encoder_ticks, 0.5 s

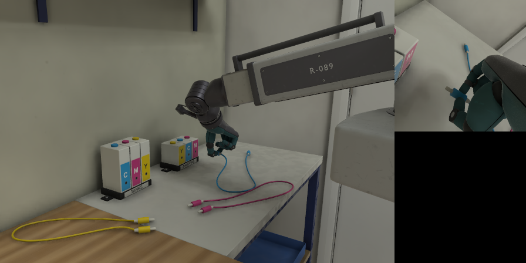R joints -16 74 56 -39 -78 106, 594 40 46, 7 0 -100, 20 -98 1, 0, tips 17 37 104, 19 58 103, 7 33 70, -7 29 64, -17 31 57. Torso joints 689. Base. Camera -176 693 378, 78 -58 -24, -60 -80 0
1862,2891,56,1604,1166,3256,0,17,37,104,19,58,103,7,33,70,-7,29,64,-17,31,57,689,0,0,2048

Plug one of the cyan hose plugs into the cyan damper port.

1847,2868,50,1597,1243,3202,0,21,57,90,23,38,89,7,32,71,-8,29,63,-17,31,58,689,0,0,2048
